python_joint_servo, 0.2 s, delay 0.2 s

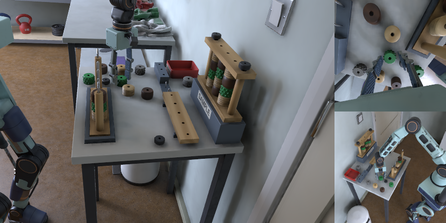R joints -11 49 29 105 -39 36 -87, 436 266 37, 0 0 -100, -49 -87 0, 54. Torso joints 417. Camera 726 -631 541, -9 82 -57, 98 19 11
arm.servo_j([-0.192, 0.862, 0.505, 1.825, -0.673, 0.635, -1.517])
arm.gripper.move(0.054)
torso.move(0.417)

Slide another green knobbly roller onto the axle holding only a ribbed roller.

arm.gripper.move(0.030)
